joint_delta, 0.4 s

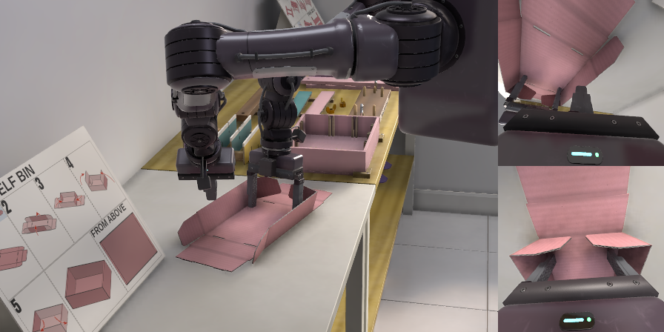R joints 83 25 -114 85 -56 -1 60, 483 -84 15, 0 13 -99, -100 0 0, 100. L joints 91 36 -118 93 -33 2 85, 545 62 89, 22 -45 -87, 89 46 -1, 0. Torso joints 753. Base. Camera -361 1352 750, 50 -79 -36, -85 -52 -4

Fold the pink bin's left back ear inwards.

R491502497496512497494501 L460465503387492473578501 T501 B500500500
